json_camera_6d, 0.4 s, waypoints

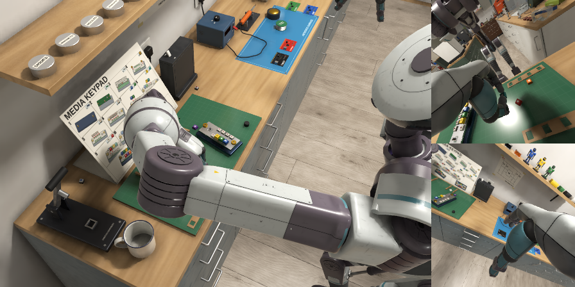R 479 -443 1280, -1 64 77, -86 -40 32, 119, tips 21 -14 152, 30 130 154, 6 130 155. L -78 83 1262, 8 67 73, -91 -25 33, 3, tips 24 -40 133, 27 -72 136, 9 -55 82. Camera 1097, 1 -64 -77
{"right": {"position": [0.479, -0.443, 1.280], "rotation": [-0.514, 0.654, -0.555, -0.858, -0.399, 0.323], "gripper": 0.119, "thumb": [0.021, -0.014, 0.152], "index": [0.030, 0.130, 0.154], "middle": [0.006, 0.130, 0.155]}, "left": {"position": [-0.078, 0.083, 1.262], "rotation": [-0.408, 0.693, -0.595, -0.910, -0.254, 0.328], "gripper": 0.003, "thumb": [0.024, -0.040, 0.133], "index": [0.027, -0.072, 0.136], "middle": [0.009, -0.055, 0.082]}}

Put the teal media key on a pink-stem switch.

{"right": {"position": [0.480, -0.442, 1.279], "rotation": [-0.514, 0.654, -0.556, -0.858, -0.400, 0.323], "gripper": 0.119, "thumb": [0.021, -0.014, 0.152], "index": [0.030, 0.130, 0.154], "middle": [0.006, 0.130, 0.155]}, "left": {"position": [-0.050, 0.030, 1.308], "rotation": [0.095, 0.764, -0.638, -0.992, 0.129, 0.006], "gripper": 0.000, "thumb": [0.024, -0.043, 0.132], "index": [0.027, -0.068, 0.134], "middle": [0.009, -0.054, 0.082]}}
